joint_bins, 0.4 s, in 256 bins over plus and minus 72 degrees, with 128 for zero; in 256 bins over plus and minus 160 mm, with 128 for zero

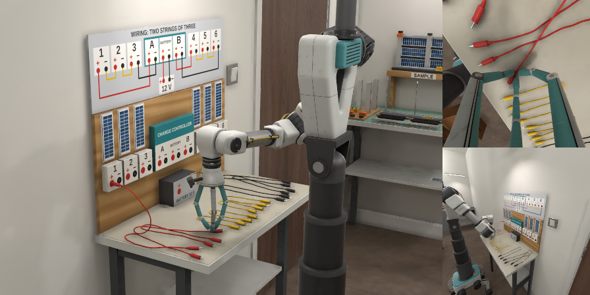R joints 34 24 -77 112 38 -96 131, 384 -1 823, 0 0 -100, 62 -78 0, 12, tips 0 -12 200, 11 6 199, -11 6 199. Torso joints 514. Base. Camera -625 1631 1631, 49 -83 -27, -86 -51 0

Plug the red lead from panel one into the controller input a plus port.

127 128 127 126 127 130 127 18 128 128 128 127 128 128 128 128 128 128 128 128 128
